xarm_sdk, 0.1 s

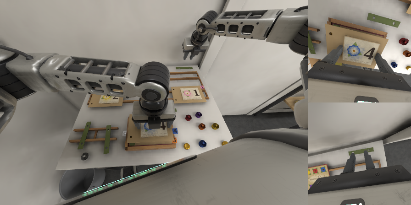R 587 -375 865, 39 -10 -91, -24 -97 0, 26. L 249 -63 855, 0 0 -100, -24 -97 0, 97. Base. Head -17 55. Camera 109 -21 1205, 55 -17 -82, -29 -96 0
right.set_servo_cartesian([587.4, -375.3, 865.2, -180.0, -23.9, -14.0])
right.set_gripper_position(204)
left.set_servo_cartesian([249.4, -62.9, 854.9, 179.9, -0.1, -13.9])
left.set_gripper_position(750)
base.move(0.0, 0.0, 0.0)
head.move(-17.0, 55.0)

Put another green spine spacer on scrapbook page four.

right.set_servo_cartesian([587.4, -375.4, 865.0, -180.0, -23.8, -14.0])
left.set_servo_cartesian([249.3, -63.1, 847.8, 180.0, -0.1, -13.9])
left.set_gripper_position(662)
base.move(-0.1, 0.0, 0.0)
